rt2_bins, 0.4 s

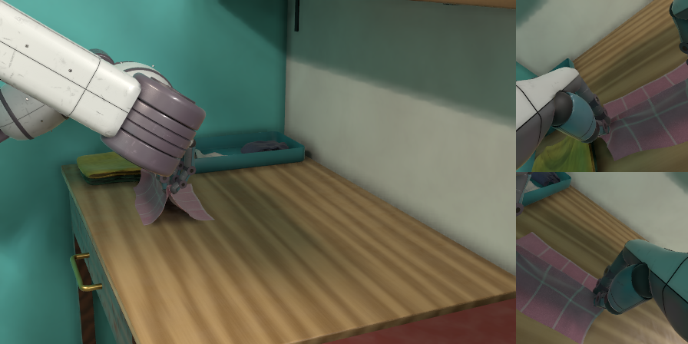R 527 187 82, 0 -1 -100, 100 6 0, 0, tips 22 47 154, 30 61 154, 10 60 155. L 515 388 91, 1 1 -100, -100 -6 -1, 0, tips 21 -48 153, 30 -59 154, 9 -61 155. Base. Camera 288 -1158 543, 30 91 -30, 95 -31 1

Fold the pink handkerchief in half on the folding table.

0 149 130 176 128 128 128 255 128 128 128 128 128 128 128 128 128 150 130 172 128 128 128 255 128 128 128 128 128 128 128 128 128 128 128 128
